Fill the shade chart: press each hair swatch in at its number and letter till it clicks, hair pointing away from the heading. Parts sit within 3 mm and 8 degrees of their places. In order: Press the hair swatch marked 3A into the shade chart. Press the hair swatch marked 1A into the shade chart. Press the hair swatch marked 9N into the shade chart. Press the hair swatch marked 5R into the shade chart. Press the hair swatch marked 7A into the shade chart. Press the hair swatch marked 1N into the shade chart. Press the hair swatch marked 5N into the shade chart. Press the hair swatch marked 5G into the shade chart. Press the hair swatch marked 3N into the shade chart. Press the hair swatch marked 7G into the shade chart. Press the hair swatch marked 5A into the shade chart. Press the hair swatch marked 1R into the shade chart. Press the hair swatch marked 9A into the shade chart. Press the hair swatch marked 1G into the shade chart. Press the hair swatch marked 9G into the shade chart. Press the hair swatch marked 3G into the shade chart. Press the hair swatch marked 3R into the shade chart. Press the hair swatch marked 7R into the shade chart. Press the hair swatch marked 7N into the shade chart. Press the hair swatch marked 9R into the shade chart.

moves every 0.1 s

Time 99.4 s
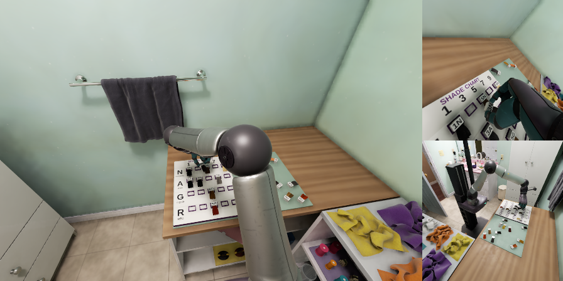C539 R488643385500600500587500549009t515529624i515562626m506545562r490543556l478542551e514557307

R484510512500528500500
R490511508500519500500
R494512504500512500500
R497511502
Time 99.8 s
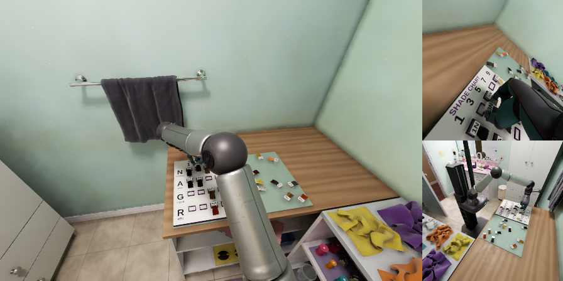C539 R482647389500600500598500519009t515529624i515562626m506545562r490543556l478542551e507566314

R500510500
R501508500
hold
R501503499
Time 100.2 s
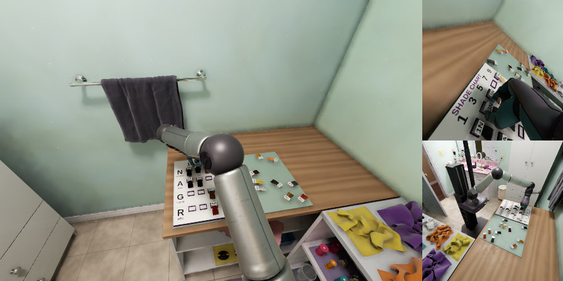C539 R482650389500600500599500517009t515529624i515562626m506545562r490543556l478542551e506568316

hold
hold
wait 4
R502498500
hold
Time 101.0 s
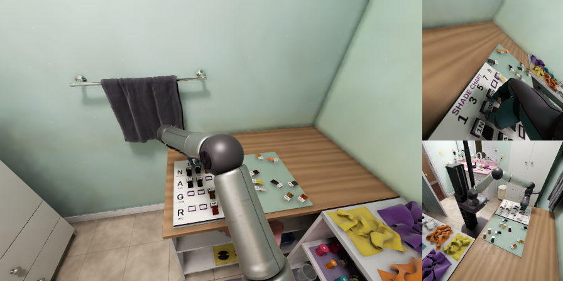C539 R482650389500600500599500517009t515529624i515562626m506545562r490543556l478542551e506568316

hold
R502499499
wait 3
R501502500
R501504501500501500500
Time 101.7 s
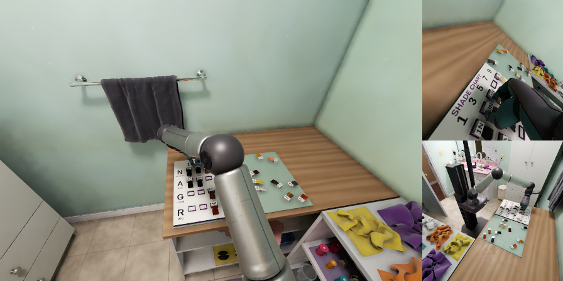C539 R482650389500600500599500517009t515529624i515562626m506545562r490543556l478542551e506568316

R501507501
R501508500
R501507499
R501505499
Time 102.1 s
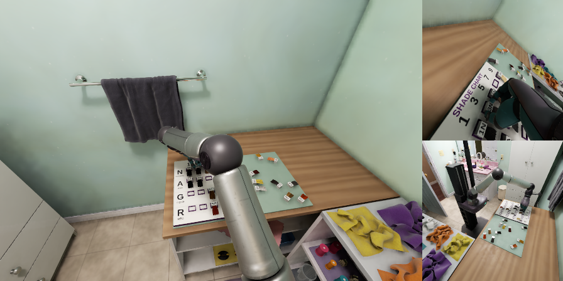C539 R482653389500600500599500516009t515529624i515562626m506545562r490543556l478542551e505569317

hold
hold
R501504499t502520493i504479492m500500501
R501507499t504534486i507467484m500500502r500500501
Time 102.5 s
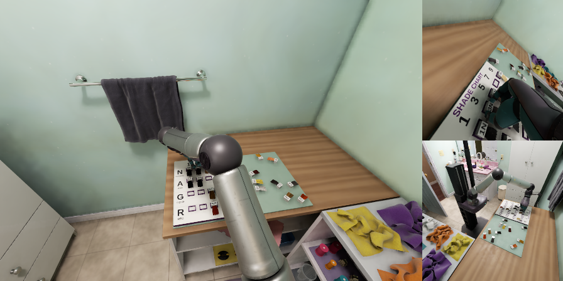C539 R482653389500600500599500516009t515530624i515562625m506545562r490543556l478542551e505569317

R501511499t506543478i509459475m500500501
R501516499i509458475
R501518499r499500499
R501520499m500500499
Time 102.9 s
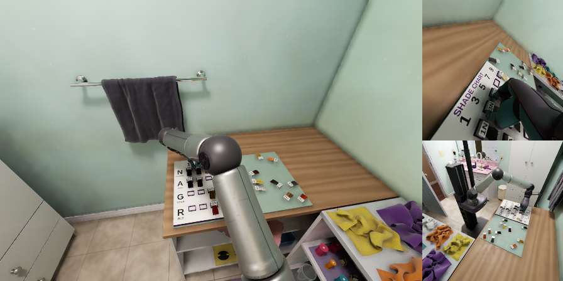C538 R482654390500600501599500516007t514531623i515562625m507545563r490543556l478542551e505569318

hold
R502519499499500500500
hold
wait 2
R502510499t503522492i504476491
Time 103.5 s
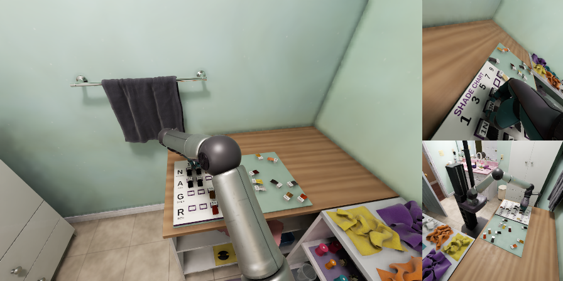C538 R482654391500600502599500516007t514531623i515562625m507545563r489543556l478542551e504570318

R502503499t500501500i500499500
R502499499t500498500i500502500
R502495499t500497500i500505500
R502487498t501496500i500506500m500500502r500499502l500499501
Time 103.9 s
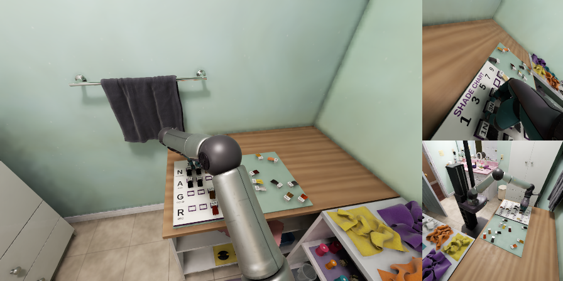C539 R482654389500600500599500516013t514527624i515565625m507545563r489543556l478542551e505569317

R503479499t501496500i500506500m500497504r501497503l501498505
R511476500i500502500m500498508r500498506l500499503
R523479504t501499500m500499507r500499504l501499505e516489497
R544484508500499500500m500500506l501499504
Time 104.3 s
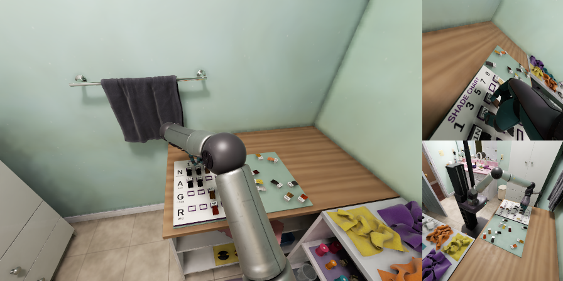C539 R486647390500600500599500516017t515524624i515569625m507543570r490540561l478540556e507566315

R562488512m500500502r500500502
R575493514500498500500m500500502r500500502l500499502
R582495516m500501502r500500502l500500502
R585497516500498500500r500500502
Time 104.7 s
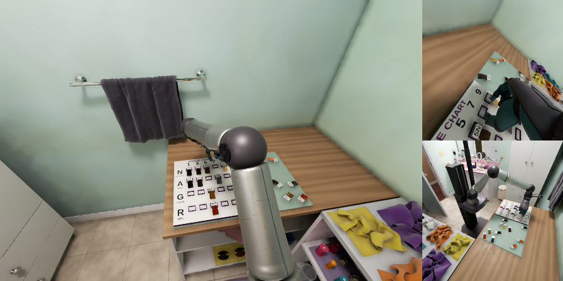C539 R505645394500600500598500517016t515524624i515569625m507543573r490540564l478539559e517561314

R587498517r500500502e537491499
R587499517500498500500r500500502e537494501
R587500517e536497502
R586500516500498500500e534500503
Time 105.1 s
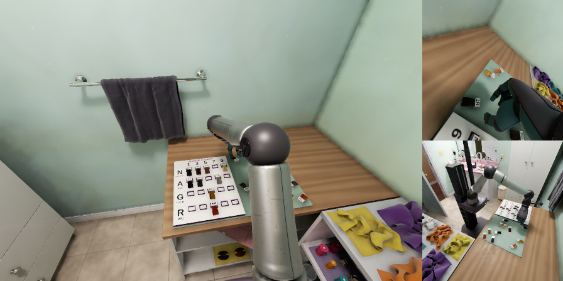C539 R534645401500600500598500519017t515524624i515569625m507543574r490540566l478539560e528559314

R585501516
R578502514501498500500
R568504513
R553504510
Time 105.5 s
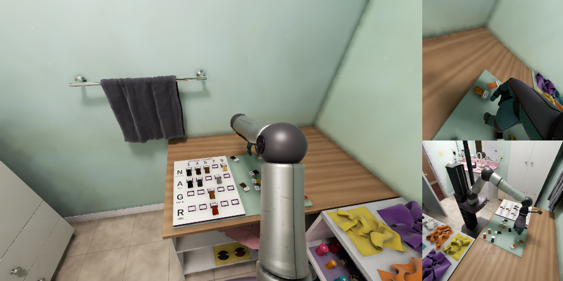C539 R557646405500600500598500521017t515524624i515569625m507543574r490540566l478539560e537560315

R540505507
R527506505
R518507502
R509508501
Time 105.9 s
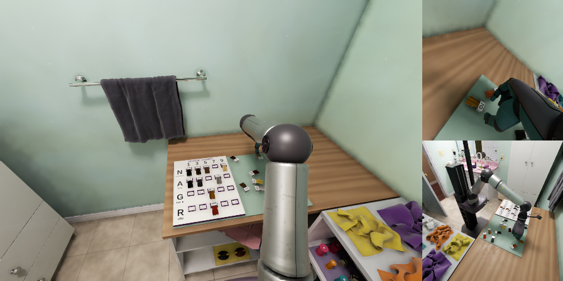C539 R566648407500600500598500521017t515524624i515569625m507543574r490540566l478539560e541561316

R504508500
R502508499
R501506499
hold
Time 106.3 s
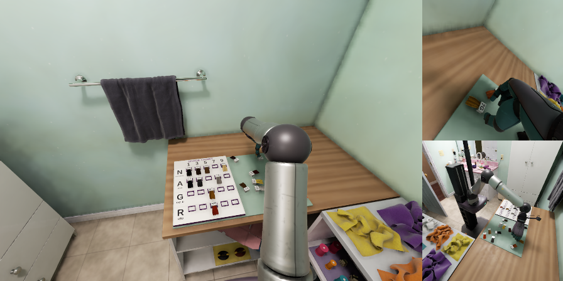C539 R567650407500600500598500521017t515524624i515569625m507543574r490540566l478539560e541562317

hold
hold
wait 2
R499506503
R498512507
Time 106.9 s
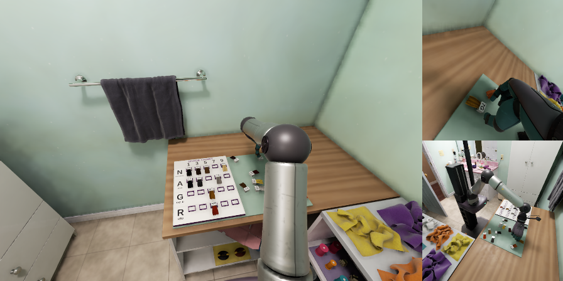C539 R567651408500600500598500521017t515524624i515569625m507543574r490540566l478539560e541563318

R498515508
R499514506
R500510502500499500500
R500506500t500503500i500496500
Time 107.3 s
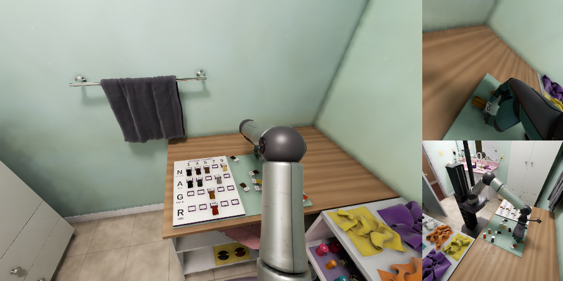C539 R566656410500600500598500522017t515524624i515569625m507543574r490540566l478539560e540565320

R500503499
R500502499i500496500
Rt500503500i500496500
Ri500496500
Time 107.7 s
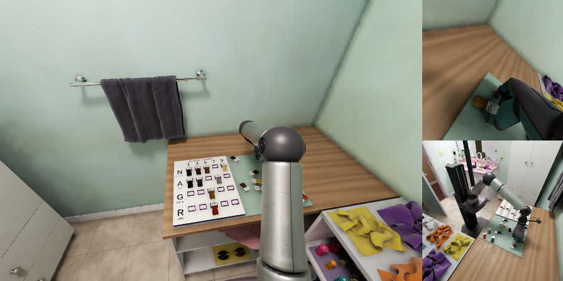C539 R566657410500600500598500522011t515528624i515564625m507543574r490540566l478539560e540566321

Rt500503501i500496500
Rt500501500i500497499
Rt500507498i501492497m500500498r500500498l501500498
Rt501513496i502486495m500500497r500500497l501500497
Rt501514496
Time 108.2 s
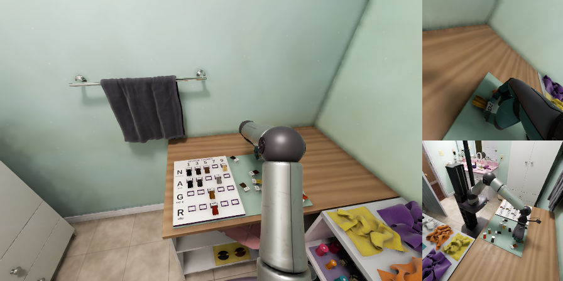C539 R566657410500600500598500522009t515528624i515562625m507544572r490540564l479539558e540566321

Rt501515496i502486496m500500497r500500497l501500497
R500494499m500500497r500500497
R500484499m500500497l501500498e503496497
R498473497500496500500m500500497r500500497l500500498e504489489
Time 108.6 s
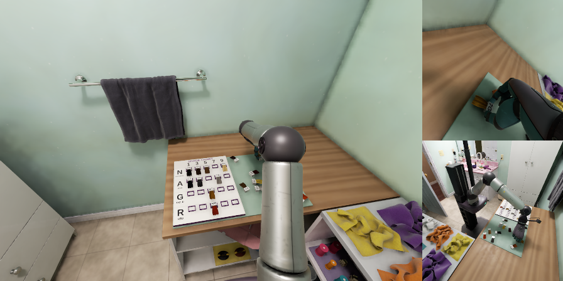C539 R566656410500600500597500522009t515529624i515562625m507544569r490540561l479539555e540565320

R494465493500490500500e504480480
R486465486500477500500m500500497r500501497l500500498e505470467
R477469478500463500500e507462454
R469477471500451500500m500500497r500501498l500501498e510460445
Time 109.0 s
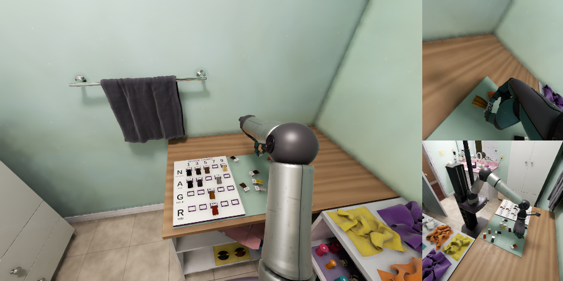C539 R564647408500600500594500535009t515529624i515562625m507544566r490540558l479539553e542557312

R464486466500444500500e513463442
R462492464500441500500e517470444
R461497463500439500500m499501499r500501499l500501499e522477449
R461498464500439500500e530485455
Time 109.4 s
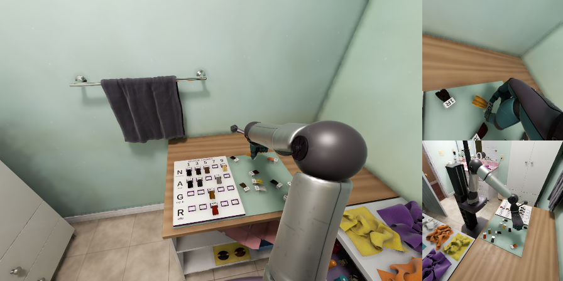C539 R551642397500600499552501585009t515529624i515562625m507544564r490541557l478541552e547547295

R461499464501440500500e542493462
R462499465501440501500t502515496r499502499l500501499
R462499465501440501500
R462498465501439501500
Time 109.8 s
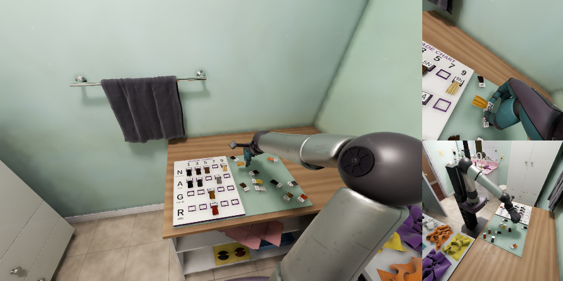C539 R539643386501600498491502600009t515529624i515562625m506545563r490543556l478542551e561546285

R462496466501439502500
R462495465501438502500
R462494465500438503500
R462495465500438502500e564565524
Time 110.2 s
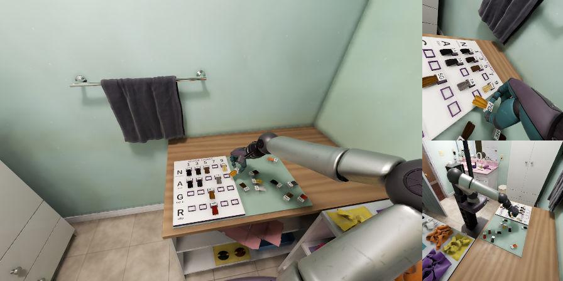C539 R529643376502600499439502579009t515529624i515562625m506545563r490543556l478542551e585559284

R462498464500438502500e548564534
R464501466500441502500
R468504469499447502500
R473507474499455501500
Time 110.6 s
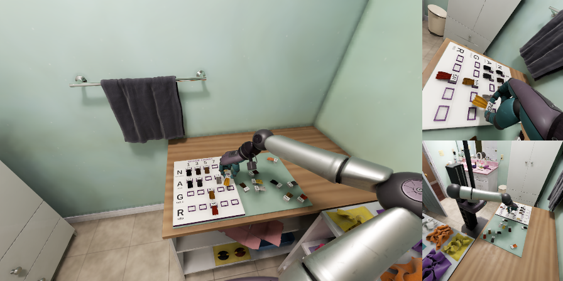C539 R517643366501600501404501526009t515529624i515562625m506545563r490543556l478542551e597576294

R478509479499465501500
R484510484499474500500
R489511490499483500500
R494512494499490500500
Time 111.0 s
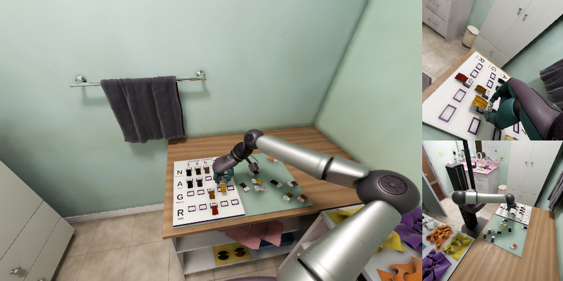C539 R510646359500600500401501487009t515529624i515562625m506545563r490543556l478542551e597584303

R497512497
R499510498
R500508498
hold
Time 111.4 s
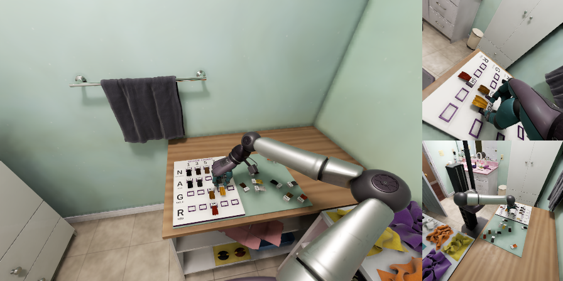C539 R509650359500600500402500483009t515529624i515562625m506545563r490543556l478542551e597586305

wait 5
R499500499
hold
hold
hold
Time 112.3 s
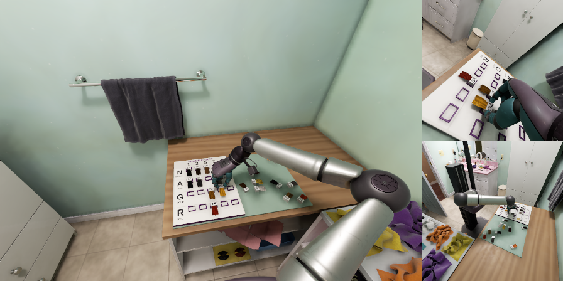C539 R509650358500600500402500483009t515529624i515562625m506545563r490543556l478542551e597586305

R499502499
R499505499
R499507499
R500508499
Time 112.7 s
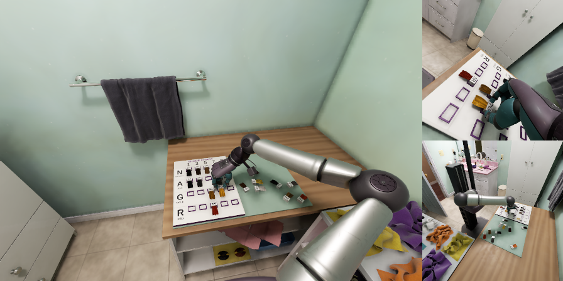C539 R509652358500600500402500483009t515529624i515562625m506545563r490543556l478542551e597586305

R500507499
R500505499
hold
hold
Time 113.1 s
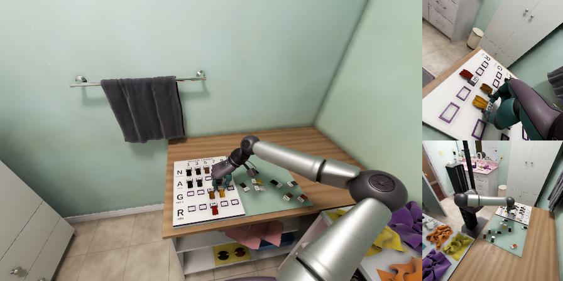C539 R509653358500600500402500483009t516529624i515562625m506545563r490543556l478542551e597587306

hold
R500504499t502526490i504477490m500500501r500500501l501499501
R500506499t504539481i507464481
R500510499t505542478i508462478
R500513499t505542478i508461477m500500499
R500515499r500500499l500501500
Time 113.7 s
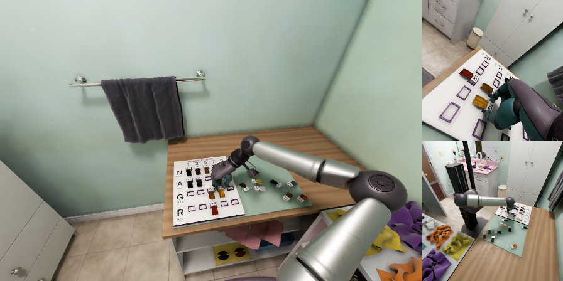C538 R509654359500600500401500483007t515531623i516561625m506545564r490543557l478541551e597587306

R500517499500500500500i508460476
hold
hold
hold
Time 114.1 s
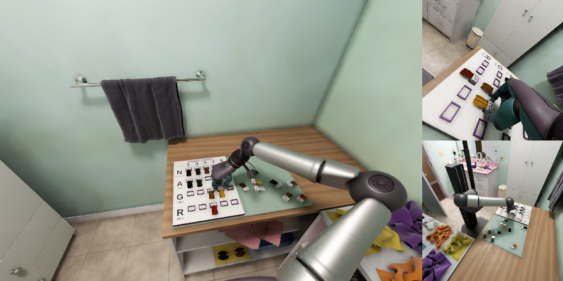C538 R509655359499600500401499483007t515531623i516561624m506545563r490543556l478542551e597588306

R499508499t504532486i506468484
R499502499t501512497i502488497e501503500
R499499499t500499500i500501500
R500496499t500498500i500504500
R500489499t500497500i500504500
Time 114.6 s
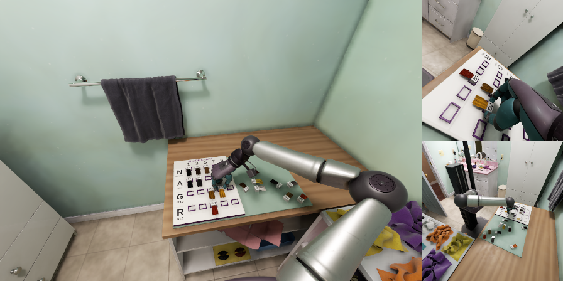C539 R509654358500600500401500483011t515527624i516563625m506545563r490543556l478542551e597587306

R502481499500501500500
R510477500501505500500i500501500
R522479501500510500500t500499500i500501500m500499504r500499502l500499501
R542484503500519500500i499502501m500499506r500499504l501498505
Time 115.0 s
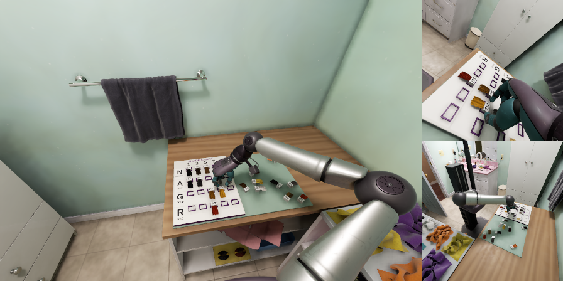C539 R511648358500600500401500487014t515526623i516566625m506544563r490543556l478542551e598584302

R559489505500527500500t500499501m500500506r500497505l500499503
R573493506500534500500i499502501m500500506r500498506l501498505e523487438
R579496507500537500500m500500505r500500504l501499504e520488436
R582498507500539500500m500500505r500501504e515488438
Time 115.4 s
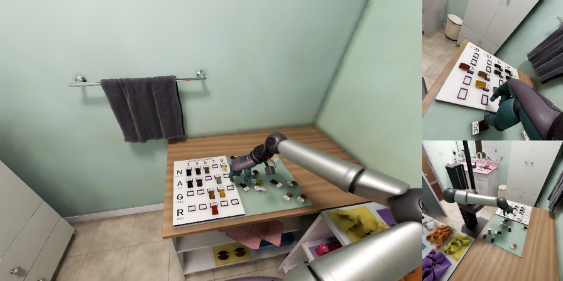C539 R528645360500600500401500513016t515525624i515568626m506544570r490540562l478540556e605580285

R583499507500539500500m500500502r500500502
R583499507500539500500m500500502r500500502l500500501
R584500507500539500500r500499501l500500501
R584500507500539499500
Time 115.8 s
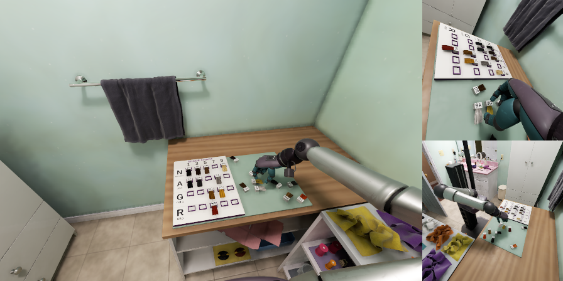C539 R556645364499600500418500557016t515525624i515569626m506543574r490541565l479539559e606576268

R582501507500538499500
R575502506500535499500
R565504505501530499500e493491483
R551505504501524499500e495494489
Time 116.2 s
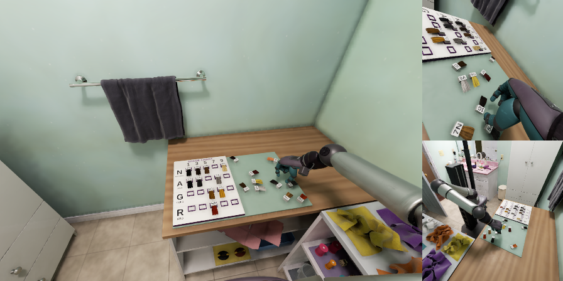C539 R580646366499600500445500583016t515525624i515569626m506543574r490540566l479539559e604572260

R539505503501518499500
R526506502500513500500
R516507501500508500500
R508508501
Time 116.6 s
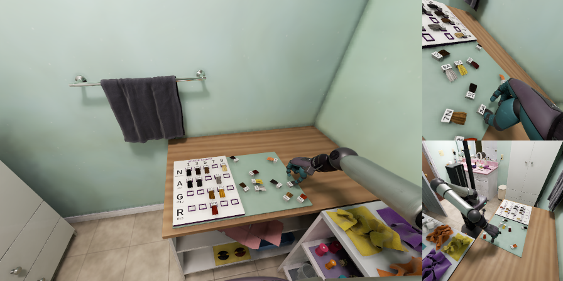C539 R590648367499600500460500591016t515525624i515569626m506543574r490540566l479539559e603571258

R503508500
R501507499
R500505499
R499503499
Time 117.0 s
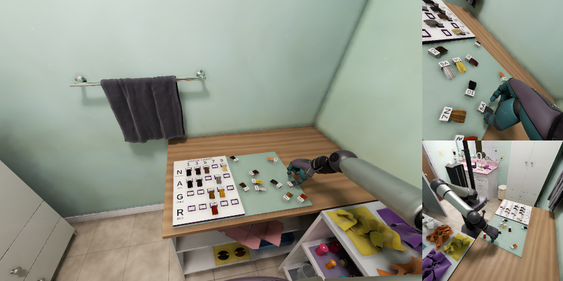C539 R592650367500600500461500592016t515525624i515569626m506543574r490540566l479539559e604572259

hold
hold
hold
R496506498
